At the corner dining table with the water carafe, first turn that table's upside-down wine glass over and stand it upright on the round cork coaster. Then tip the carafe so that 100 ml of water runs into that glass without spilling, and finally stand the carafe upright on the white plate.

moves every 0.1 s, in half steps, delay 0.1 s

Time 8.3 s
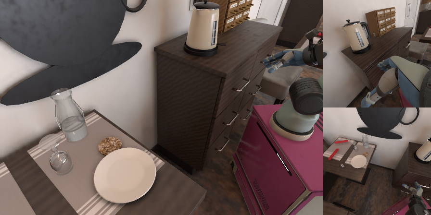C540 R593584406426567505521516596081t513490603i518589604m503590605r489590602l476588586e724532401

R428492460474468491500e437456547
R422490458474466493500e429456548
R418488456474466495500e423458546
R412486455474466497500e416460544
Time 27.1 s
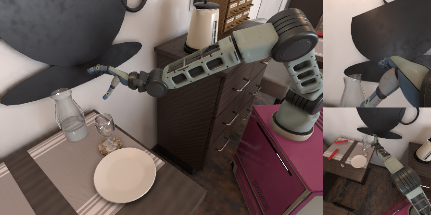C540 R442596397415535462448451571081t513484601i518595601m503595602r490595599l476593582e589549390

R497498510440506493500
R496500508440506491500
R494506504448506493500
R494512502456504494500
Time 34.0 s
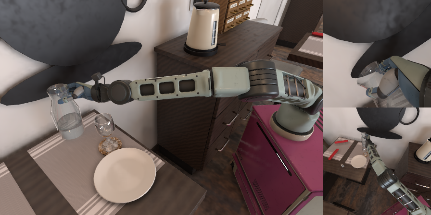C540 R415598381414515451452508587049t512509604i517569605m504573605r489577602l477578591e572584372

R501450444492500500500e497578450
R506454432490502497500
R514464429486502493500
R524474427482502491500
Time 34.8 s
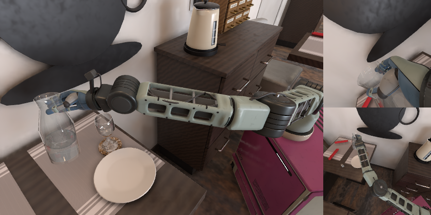C540 R424589354415513449455531583049t511509604i517569605m504574605r490577602l477578590e578595357

R586506468473500487500e579448446
R589510479473500485500e582444456
R589516487473500485500
R584516496471502484500
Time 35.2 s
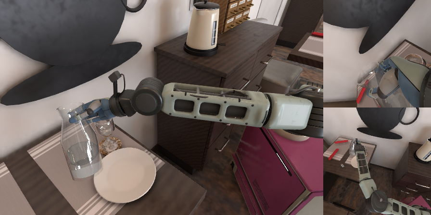C540 R445592346417511446459554574049t511510604i518569605m504574605r490578602l477579590e600579344

R578516502471502484500
R564512507471500484500
R548508511469500482500
R531504516469500482500t509540487l498498501e511462523
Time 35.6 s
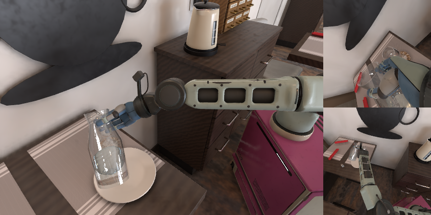C540 R458596346417509444466570563049t510510604i518569605m504574605r490578602l477580590e610568344

R517502517471500484500
R503498520471500484500
R495494522473500485500
R493494518477500487500t510540487m499485498
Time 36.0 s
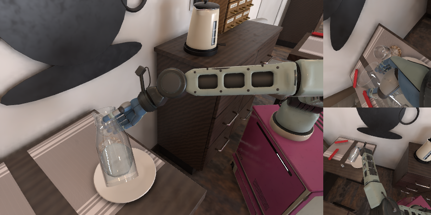C540 R460597350418507443475585547049t510510604i518569605m504574605r490579602l477581590e611561349

R495494514481500489500
R497494510484500493500
R499494510488500495500t511540487i499478495l497497501
R500494506490498495500
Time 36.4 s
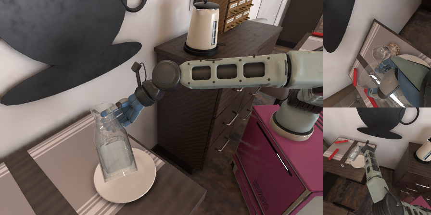C540 R459596353419505442480591537049t511510604i518569605m504575605r490579602l477580590e607558355

R502494502492500496500
Rt510540487r499493500l497496502
R502496500
hold
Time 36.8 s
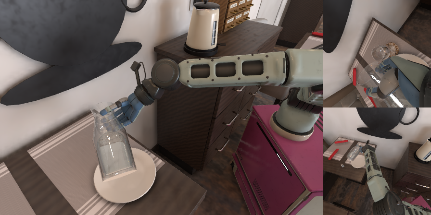C540 R459596353419505442481592535049t513510604i517569605m504574605r490578602l476579590e607558355

hold
R502494500494500498500l499498501
hold
hold
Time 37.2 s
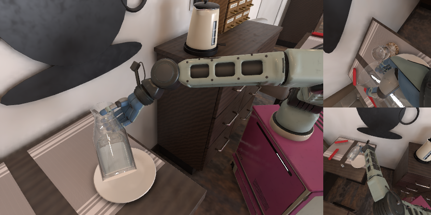C540 R459596353419505442481592535049t513510604i517569605m504574605r490578602l477579590e607558355

hold
hold
R502496504494498498500
R502498504492496496500
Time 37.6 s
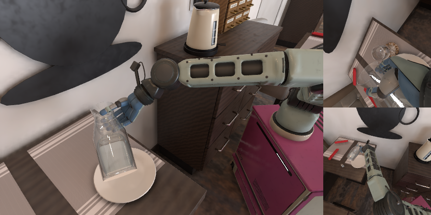C540 R459596353419505441481592534049t513510604i517569605m504574605r490578602l477579590e606558356

R500500508490494491500
R500502508489492489500
R497502510487492489500
R498502508484494491500
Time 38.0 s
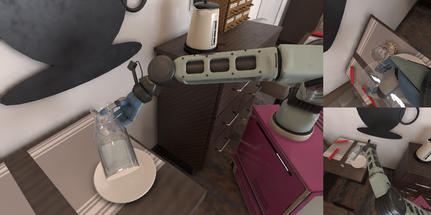C540 R458598354423506437485595528049t513510604i517569605m504575605r490578602l477579590e603556360

R500500508484496491500
R502498506486498491500
R502496504486498491500
R502496502486498493500e492504506
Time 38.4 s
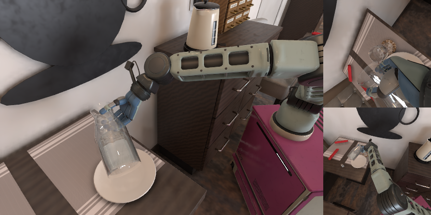C540 R458598355424505435489597521049t513510604i517569605m504575605r490578602l477579590e601555363

R500494502488500493500e494504502
Re496500504
R502494502494500498500
hold
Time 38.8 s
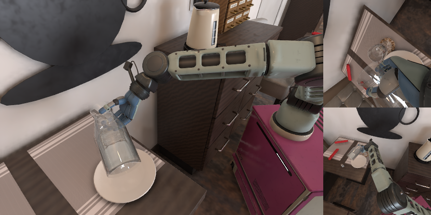C540 R458598355424504435491598517049t513510604i517569605m504575605r490578602l477579590e600556363

hold
hold
hold
hold
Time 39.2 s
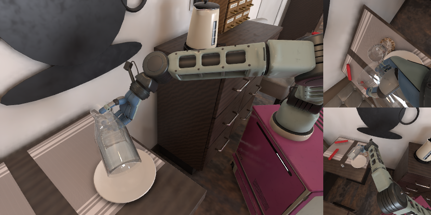C540 R458598355424504435491598517049t513510604i517569605m504575605r490578602l477579590e600556364

hold
hold
hold
hold
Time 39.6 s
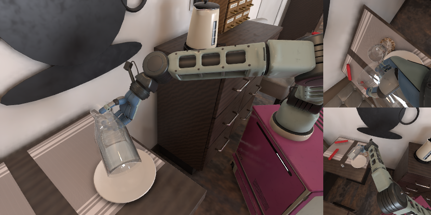C540 R458598355424504435491598517049t513510604i517569605m504575605r490578602l477579590e600556363

hold
hold
hold
R500496500492500496500
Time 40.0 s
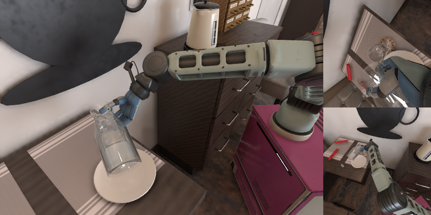C540 R458598355424504435491598517049t513510604i517569605m504575605r490578602l477579590e600556363

R500496500490500495500l499499500
R498496502488502493500
R498494502488502493500
R500494502490500495500l498498501
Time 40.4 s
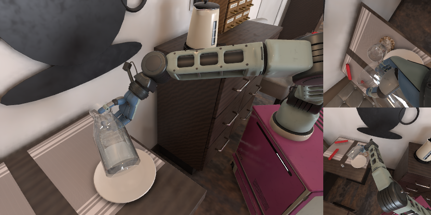C540 R457598355424503435494599512049t513510604i518569605m504575605r490578602l477579590e598556365

R502494502490500495500
hold
R502494502492500496500
R502494502492500496500
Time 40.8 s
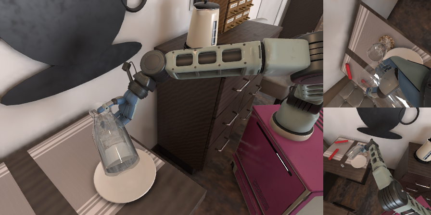C540 R457598355424502435495600509049t513510604i518569605m504575605r490578602l477579590e598556366

R502494502492500496500
R502496500492500496500t503542486i500475495m500483498r500494500l500497501
R502494502492500496500
R502494502492500496500
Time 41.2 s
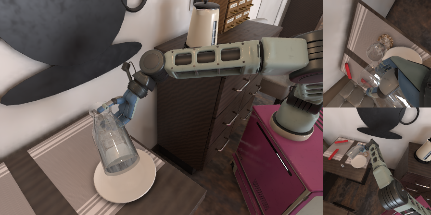C540 R457598356424502435497600506049t509510604i518569605m504575605r490580602l478581589e597556367

R502494502492500498500m499483497l499499501
R502494502490500497500
R502494502490500495500
hold
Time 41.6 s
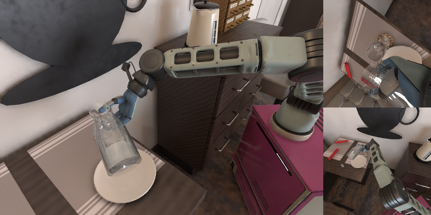C540 R457598356424500435498600503049t506511604i518569605m505575605r491581601l479583588e597555368

R500496500492500496500
R500496502492500496500
R502494502492500496500
R502492502492500496500
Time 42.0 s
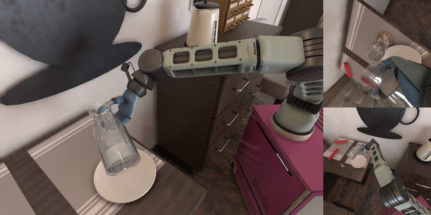C540 R456598356424500435500600500049t506511604i519569605m505575605r491581601l479583588e596555368

R502494502
hold
hold
hold
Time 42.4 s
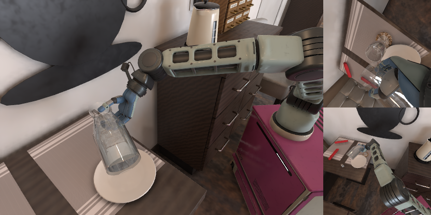C540 R456598356424500435500600499049t506511604i519569605m505575605r491581601l479583588e596555369

R502494500494500498500
hold
R502494502492500496500
hold
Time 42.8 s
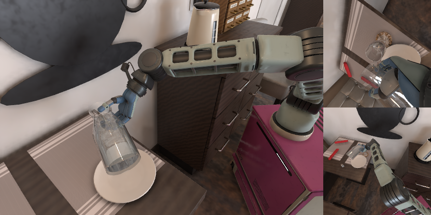C540 R456598356424499435501600498049t506511604i519569605m505575605r491581601l479583588e596555369

R502494502492498496500
R502496500492498496500
R502496502492500496500
R502496502492500496500
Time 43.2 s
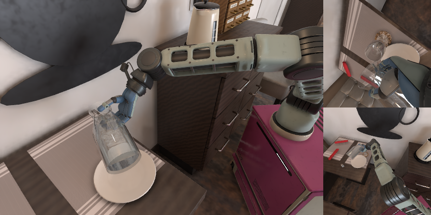C540 R456598356425499434502600495049t506511604i519569605m505575605r491581601l479583588e595555370

R502494502492500496500
R502494502492500496500
R502494500492500496500
R502494502492500498500
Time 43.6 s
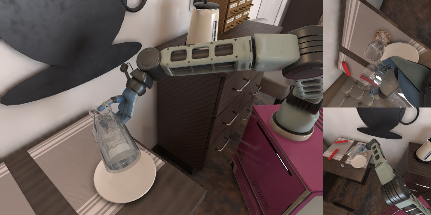C540 R456598357425498434504600493049t506511604i519569605m505575605r491581601l479583588e594555371

R502494502492500498500
R502496502492500496500
hold
hold
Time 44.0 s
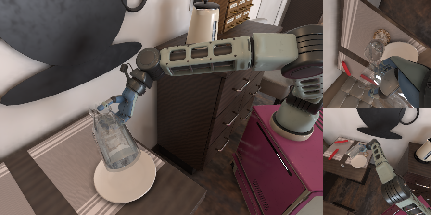C540 R456598357425497434505599490049t507511604i519569605m505575605r491581601l479583588e594555372

R502494500494500498500
hold
hold
hold
